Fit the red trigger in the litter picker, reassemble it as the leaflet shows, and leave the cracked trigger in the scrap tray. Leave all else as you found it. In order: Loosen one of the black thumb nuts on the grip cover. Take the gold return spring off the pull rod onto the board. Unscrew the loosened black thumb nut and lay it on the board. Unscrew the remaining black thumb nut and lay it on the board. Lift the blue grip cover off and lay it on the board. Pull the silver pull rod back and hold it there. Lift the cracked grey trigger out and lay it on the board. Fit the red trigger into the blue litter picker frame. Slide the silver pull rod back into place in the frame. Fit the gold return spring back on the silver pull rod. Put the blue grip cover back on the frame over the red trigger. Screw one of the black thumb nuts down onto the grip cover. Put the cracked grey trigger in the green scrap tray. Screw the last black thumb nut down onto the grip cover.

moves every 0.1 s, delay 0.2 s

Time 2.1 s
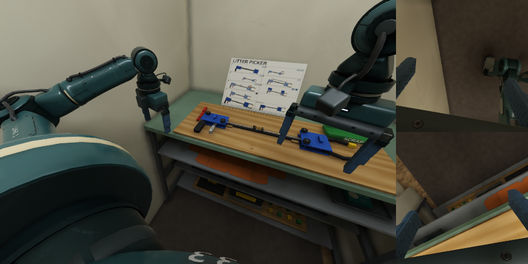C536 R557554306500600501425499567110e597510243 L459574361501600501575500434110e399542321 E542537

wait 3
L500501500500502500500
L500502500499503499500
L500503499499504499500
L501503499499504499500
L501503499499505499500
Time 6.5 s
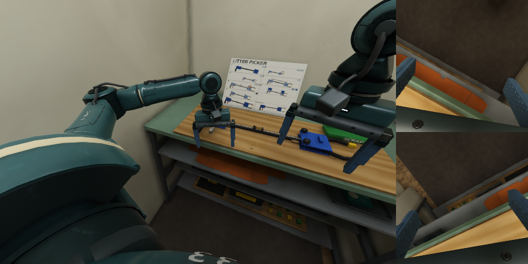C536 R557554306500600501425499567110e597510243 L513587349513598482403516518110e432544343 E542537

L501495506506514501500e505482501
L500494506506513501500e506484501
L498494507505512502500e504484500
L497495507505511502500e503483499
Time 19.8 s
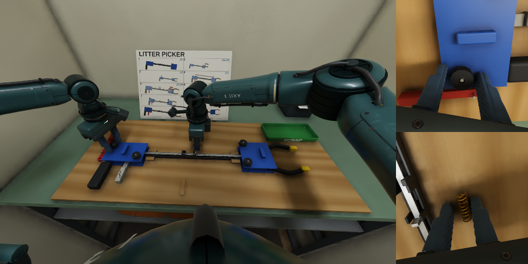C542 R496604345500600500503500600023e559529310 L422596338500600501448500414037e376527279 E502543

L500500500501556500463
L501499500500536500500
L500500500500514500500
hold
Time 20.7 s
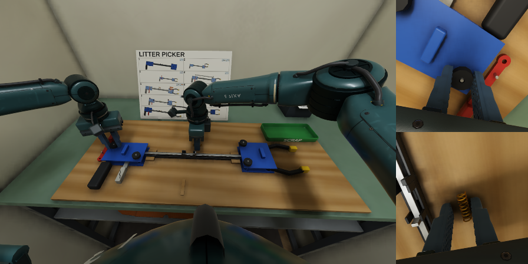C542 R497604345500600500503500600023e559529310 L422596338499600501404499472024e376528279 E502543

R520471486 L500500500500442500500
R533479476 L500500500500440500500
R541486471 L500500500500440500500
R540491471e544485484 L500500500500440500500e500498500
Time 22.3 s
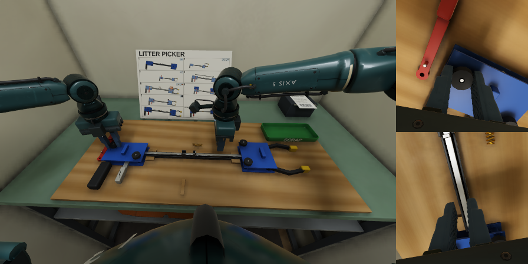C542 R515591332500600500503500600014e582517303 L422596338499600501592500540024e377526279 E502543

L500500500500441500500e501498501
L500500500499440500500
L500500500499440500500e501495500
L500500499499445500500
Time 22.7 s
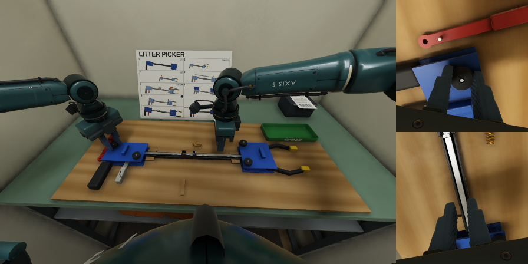C542 R515591332500600500503500600014e582517303 L422596338500600501540499592024e377525279 E502543

L500500500499465500500
L500500500499486500500
hold
hold
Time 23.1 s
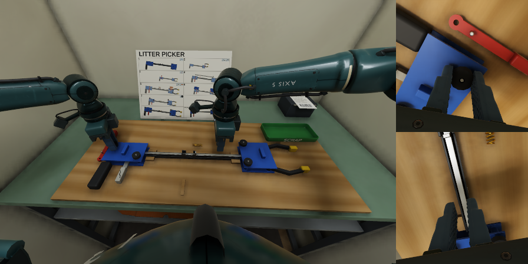C542 R515591332500600500503500600014e582517303 L422596338500600501468499595024e377524279 E502543

L500500500500500500513
hold
hold
hold
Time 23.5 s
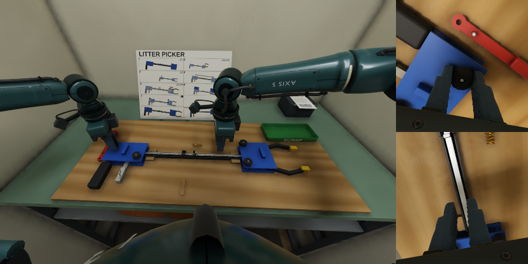C542 R515591332500600500503500600014e582517303 L422596338500600502465498594034e377524279 E502543

L500500500499505500500
L500500500500525500500
L500500500500546500500
L500500499500557500500e500500500
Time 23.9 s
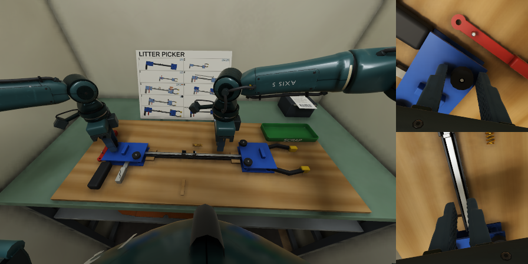C542 R515591332500600500503500600014e582517303 L422596338500600501472499596037e377525279 E502543

L500500500500559500500
L500500500500560500500
L500500500500559500500e500500500
L500500500500559499500
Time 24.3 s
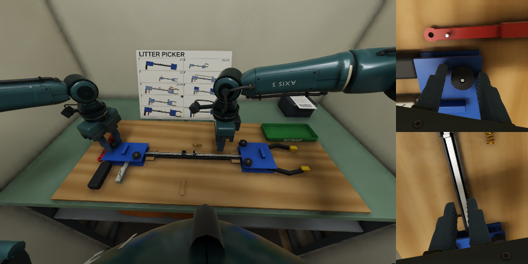C542 R515591332500600500503500600014e582517303 L422596338499600501541499591037e377525279 E502543

L501500500500560499500
L500501499500560500500
L500500500500559500500e500500500
L499500500500560500500
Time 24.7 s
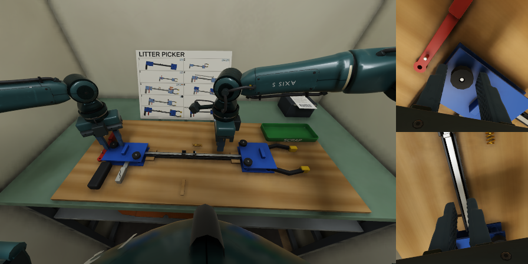C542 R515591332500600500503500600014e582517303 L422596338500600501599500517037e376527279 E502543

L500500501500560500500
L500500500500560500500e500499500
L500500500500560500500
L500499500500560499500
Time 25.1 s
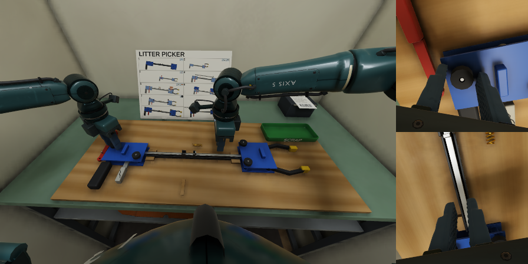C542 R515591332500600500503500600014e581517303 L422596338500600501583501445037e376527279 E502543

L500501500500559499500
L499500500501559500500e500500500
L500500500501559500500
L501499500500560500500
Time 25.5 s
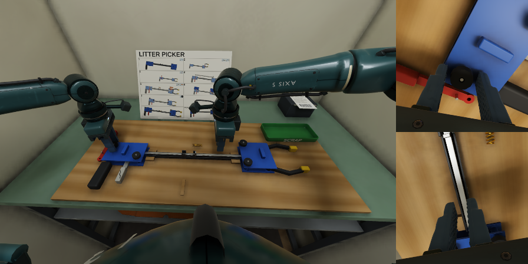C542 R515591332500600500503500600014e582517303 L422596338500600500500500400037e376528279 E502543

L500501500500559500500e500501500
L500500500500560499500
L500499500500556499463
L500500500500535500500
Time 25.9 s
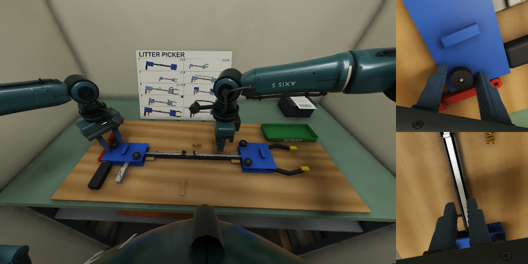C542 R515591332500600500503500600014e582517303 L422597338499600501432500427037e376528279 E502543

L500500500500514500500
hold
L500500500
hold
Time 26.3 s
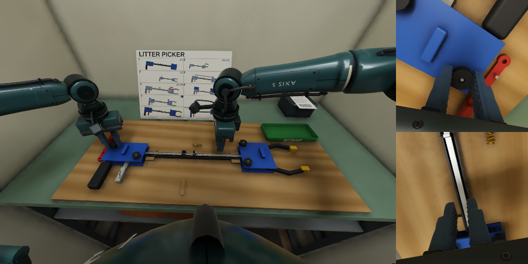C542 R515591332500600500503500600014e582517303 L422596338500600500404500473024e376529279 E502543

L500500500500496500500
L500500500500476500500e501495500
L500500500500454500500
L500500500500442500500
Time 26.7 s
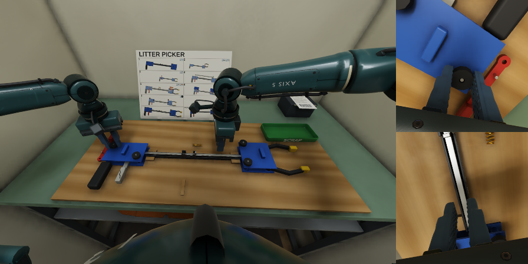C542 R515591332500600500503500600014e582517303 L422596338500600501406500467024e376529279 E502543

L500500500500440501500
L500500500500440501500e501497501
L500500500500440501500
L500500500499441501500
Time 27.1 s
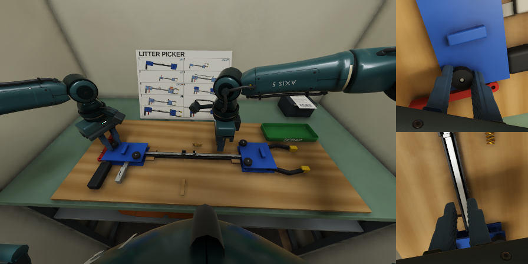C542 R515591332500600500503500600014e582517303 L422596338500600501460501408024e376528279 E502543

L500500500499441500500e501498501
L500500500499441500500
L500500500499440500500
L500500499499440500500e501498501
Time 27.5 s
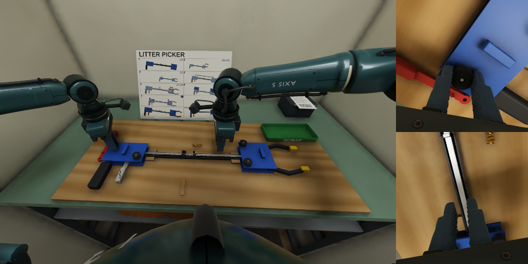C542 R515591332500600500503500600014e581517303 L422596338500600501553501415024e376527279 E502543

L500500499499440500500
L500500500499440500500
L500500500499440500500e502498502
L500500500499441500500
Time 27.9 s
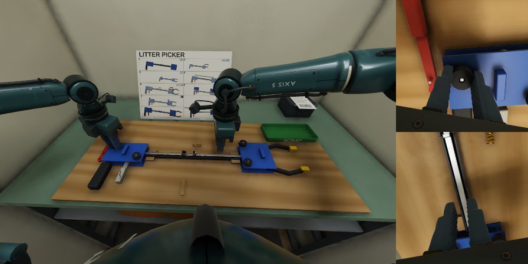C542 R515591332500600500503500600014e581517303 L422596338499600502599501487024e376527279 E502543

L500500500499440500500e501495500
L500500500499440500500
L500500500499440500500
L500500500499441500500
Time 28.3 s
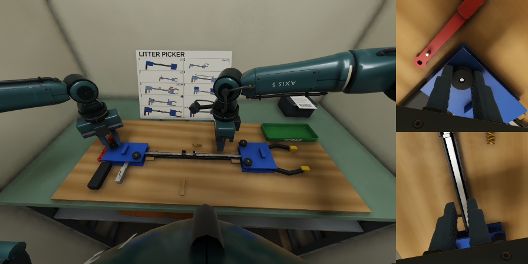C542 R515591332500600500503500600014e581517303 L422596338499600501574500567024e377525279 E502543

L500500499500441500500e501498501
L500500499500440500500
L500500500499444500500e501495500
L500500500500464500500
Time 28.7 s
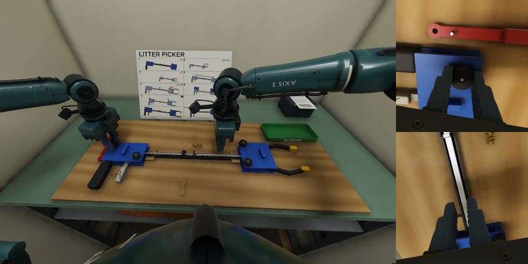C542 R515591332500600500503500600014e581517303 L422596338499600501497499600024e377525279 E502543

L500500500500486500500
hold
hold
L501500500500500500513
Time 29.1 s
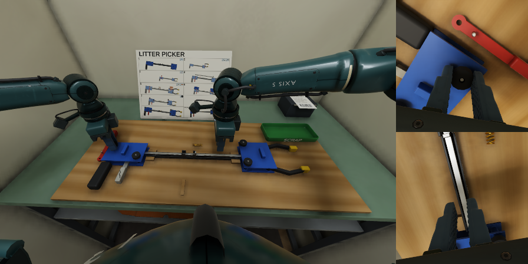C542 R515591332500600500503500600014e582517303 L422596338499600501466499594024e377524279 E502543

hold
hold
hold
L500500500500504500500
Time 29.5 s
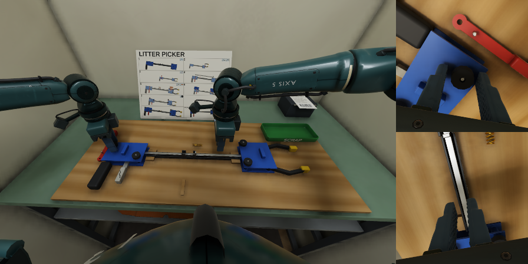C542 R515591332500600500503500600014e581517303 L422596338499600501466499594037e377524279 E502543

L499500500500524500500
L499500500500546500500
L500500500500557499500e500500500
L500500500500560499500
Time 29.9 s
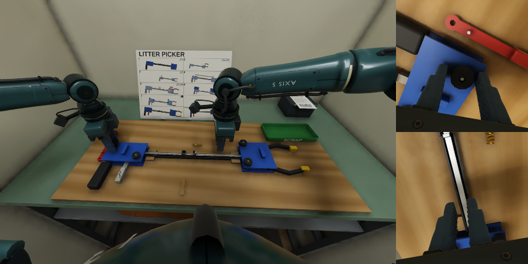C542 R515591332500600500503500600014e582517303 L422596338499600501488499599037e377524279 E502543

L500499500500560500500
L500500500500559500500
L500500500500559500500e500500500
L500500500500559500500
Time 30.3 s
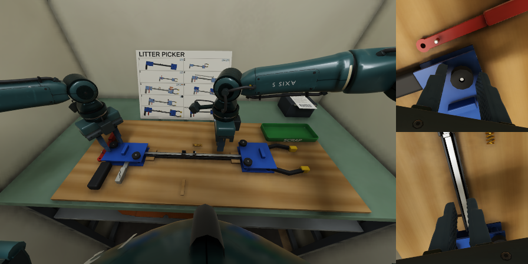C542 R515591332500600500503500600014e582517303 L422596338500600501568499573037e377525279 E502543

L500500500500560500500
L500501500500560500500
L500500500500559500500e500500500
L500500500500560500500
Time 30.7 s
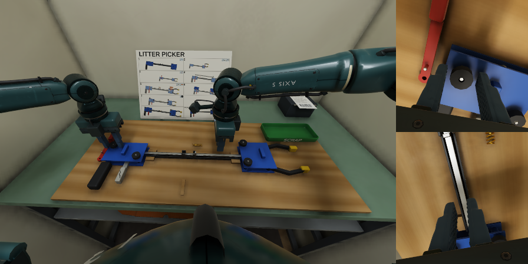C542 R515591332500600500503500600014e581517303 L422596338500600501600500495037e376526279 E502543

L500500500500560499500
L499500500500560499500e499501499
L499500500501560500500
L500500500501560500500
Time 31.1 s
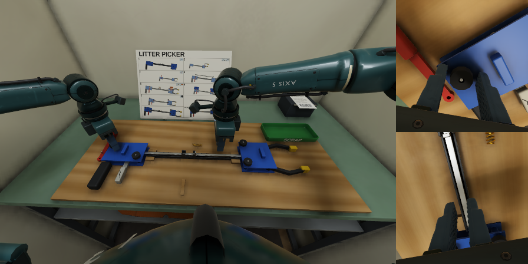C542 R515591332500600500503500600014e582517303 L422596338500600500561500421037e376527279 E502543

L500500500500559500500e500500500
L500500500500559500500
L501500500500560500500
L500500500500560500500e500500500
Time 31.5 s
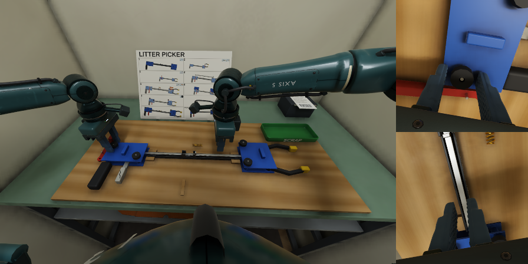C542 R515591332500600500503500600014e582517303 L422596338500600501479501402037e376528279 E502543

L500500501500559500500
L500500500500555499463
L500500500500535499500
L500500500500514500500
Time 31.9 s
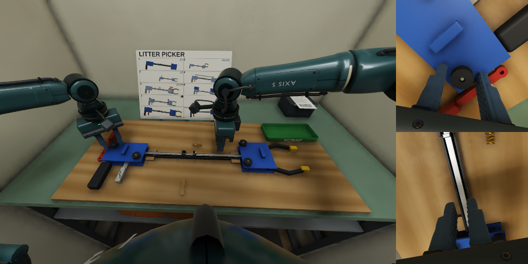C542 R515591332500600500503500600014e581517303 L422596338499600501412500452037e376528279 E502543

hold
L500500500500496500500
L500500500500475500500e500495499
L500500500500452501500
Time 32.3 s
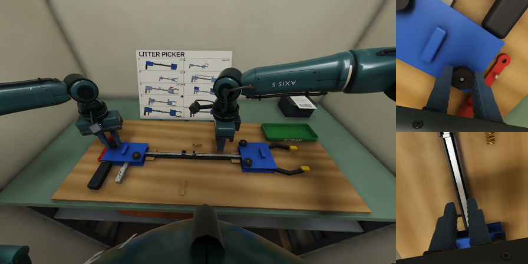C542 R515591332500600500503500600014e582517303 L422596338500600500404500472024e376528279 E502543

L500500500500441501500
L500500500500439501500
L500500500500439501500e500498500
L500500500500439501500
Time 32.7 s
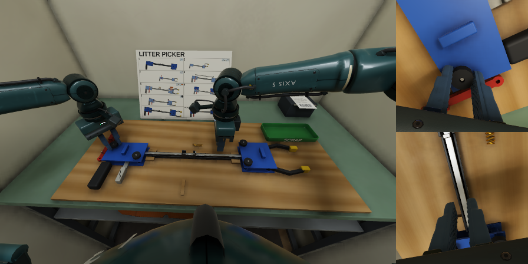C542 R515591332500600500503500600014e582517303 L422596338500600501443501418024e376528279 E502543

L500500500499439501500e501497501
L500500500499439500500
L500500500499438500500e502497502
L500500499499438500500
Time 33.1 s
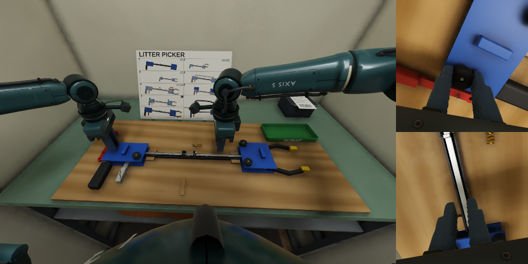C542 R515591332500600500503500600014e582517303 L422596338500600501528501404024e376527279 E502543

L500500500499438500500
L500500500499439500500e501498501
L500500500499438500500
L500499500499439500500
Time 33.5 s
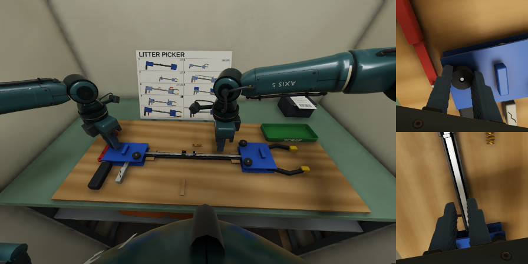C542 R515591332500600500503500600014e581517303 L422596338499600502593501462024e376527279 E502543

L500499500499439500500e501498501
L500499500499438500500
L500499500500438500500e501496500
L500499499500439500500
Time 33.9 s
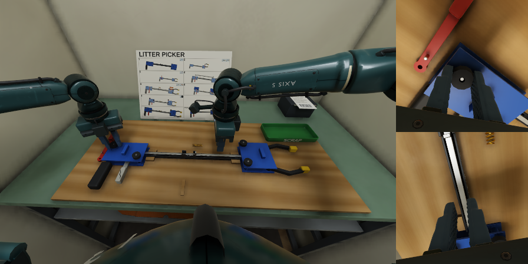C542 R515591332500600500503500600014e582517303 L422596338499600501588500548024e377526279 E502543

L500499499500438500500e501496500
L500499500500438500500
L500497500500439500500
L500494500500443500500e500496499
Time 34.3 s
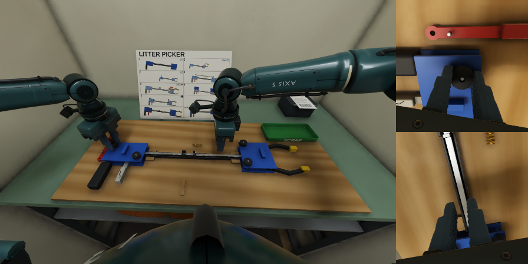C542 R515591332500600500503500600014e582517303 L422596338499600501516499599024e377525279 E502543

L500495500500464500500e501495500
L500498500500486500500
hold
L500500500
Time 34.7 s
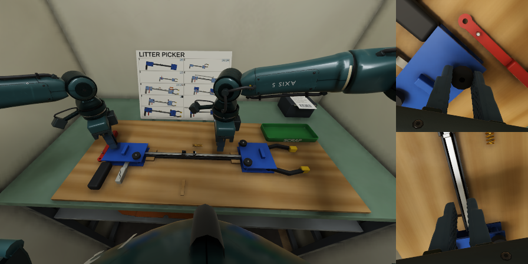C542 R515591332500600500503500600014e581517303 L422594338500600501453499588024e377523279 E502543

L500499500
L500493500
L499487500500504500500
L494483498500523500500
L486484494500543500500
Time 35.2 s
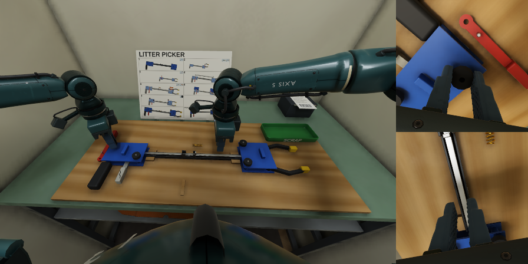C542 R515591332500600500503500600014e582517303 L422592338500600501453499588024e377523278 E502543

L476489490500554500500e488504481
L468496488500558500500e485507475
L465500486500559500500e485510473
L465502486500558500500e486512473
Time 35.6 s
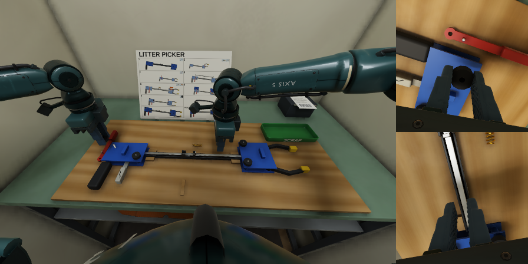C542 R515591332500600500503500600014e581517303 L414587335499600501513499599024e372524271 E502543

L470506488500558500500e490512479
L477512491500558500500e493510484
L485516495500559501500e496507491
L492517497500559500500e498505496
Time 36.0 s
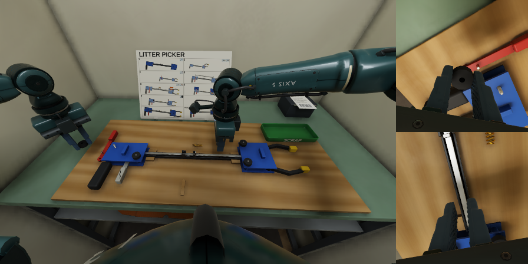C542 R515591332500600500503500600014e582517303 L402588330500600501577499564024e368528262 E502543

L497519499500559500500e500505501
L499522499500558500500e500504501
L500523500501558500500e501503503
L500522500501554500513
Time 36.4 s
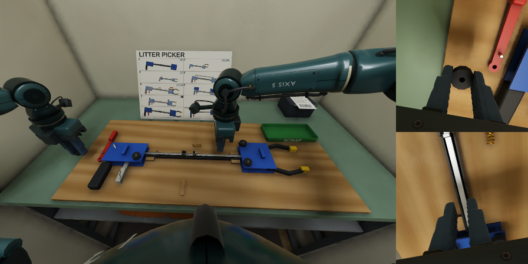C542 R515591332500600500503500600014e581517303 L397595328500600501599500483024e366531260 E502543

L500514501500535500500
L501505500500513500500
L501500500
hold
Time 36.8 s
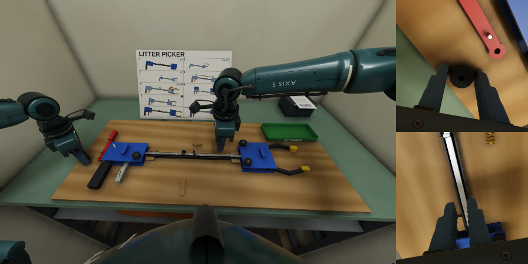C542 R515591332500600500503500600014e582517303 L397604328500600501564501423037e367532261 E502543

hold
L500486500500524500500
L500473500500547500509
L504469500500558500500
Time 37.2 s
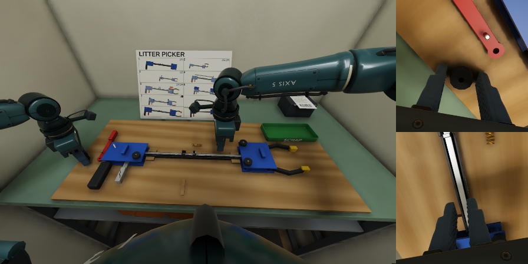C542 R515591332500600500503500600014e582517303 L398604328500600501562501422037e367532261 E502543

L509475500500558500500e501492501
L520482500500558500500
L531489499500559500500
L539496498500559500500
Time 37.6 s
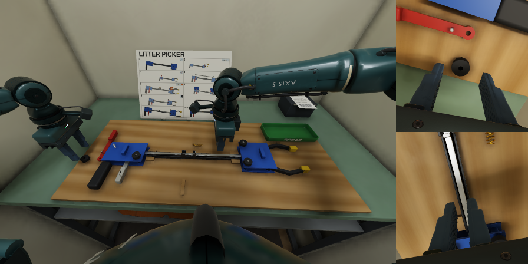C542 R515591332500600500503500600014e582517303 L399593328500600501492501400046e367531260 E502543

L542499498500558500500e510490521
L544500498500558500500
L545500498500558499500
L545501498500557499500
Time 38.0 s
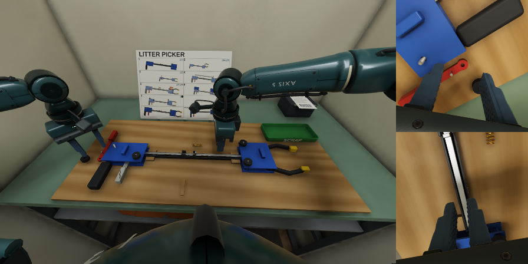C542 R515591332500600500503500600014e582517303 L415590328499600501419500441046e370527267 E502543

L544501498500557499500e519492528
L543500498500558500500e521491528
L541500499500554500500e521492526
L526500499500534499500
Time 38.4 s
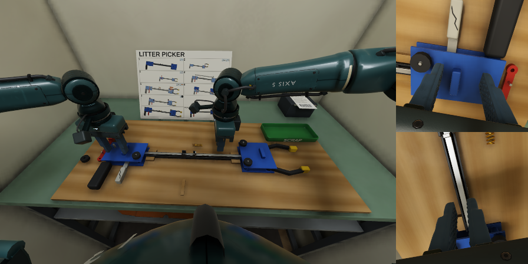C542 R515591332500600500503500600014e581517303 L436590327500600501405499532046e379523282 E502543

L509500500500513499500
hold
hold
L500507500500499500496
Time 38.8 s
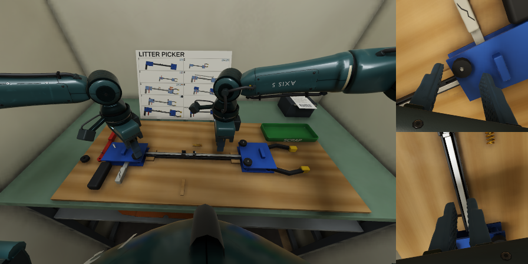C542 R515591332500600500503500600014e581517303 L445590327500600501426499568046e383522286 E502543

L500513500
L500516500
L500515500500499500460
L500510500500499500460
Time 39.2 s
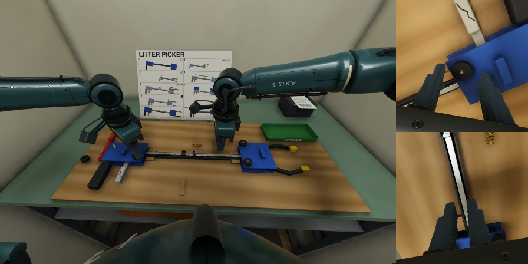C542 R515591332500600500503500600014e582517303 L445593327500600501426499567042e383524287 E502543

L500503500500500500467
hold
L500500500500496500500
L500500500500477500500
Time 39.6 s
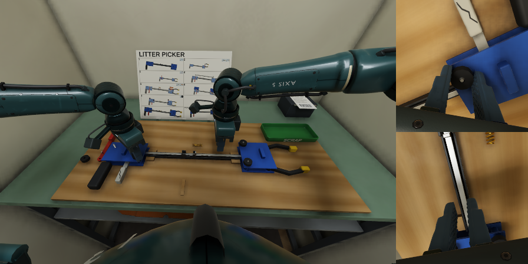C542 R515591332500600500503500600014e581517303 L445597327500600501426499567026e383525288 E502543

L500500500500456500500e501497500
L500500500500445500500
L500500500500442500500
L500500500500442500500e501497500
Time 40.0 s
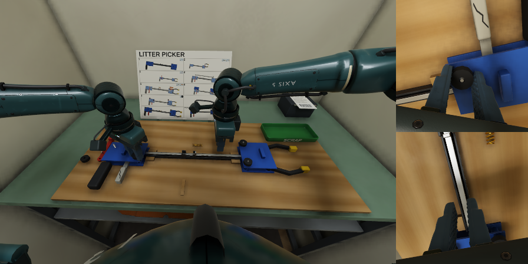C542 R515591332500600500503500600014e581517303 L445597327500600501405500530026e383524287 E502543

L500500500500442500500
L500500500500443500500
L500500500499442500500e500498500
L500500500499442500500
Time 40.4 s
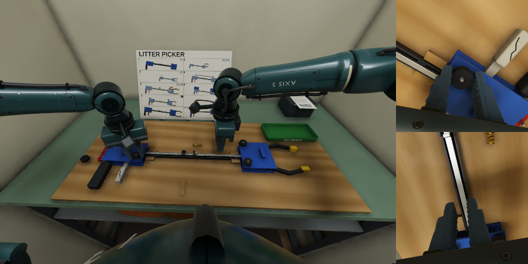C542 R515591332500600500503500600014e581517303 L445597327500600501409501458026e383524287 E502543

L500500500499442500500
L500500500499443500500e501496500
L500500500499442500500
L500500500499442500500
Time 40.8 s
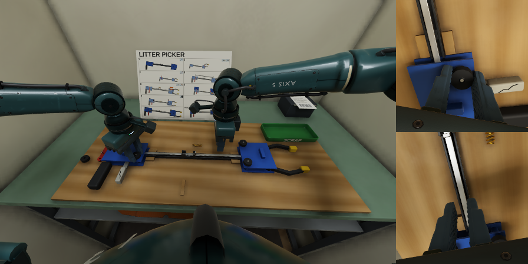C542 R515591332500600500503500600014e581517303 L445597327500600502470502405026e383524287 E502543

L500500500499443500500e502497501
L500500500499443500500
L500500500499442500500
L500500500499442500500e500497500
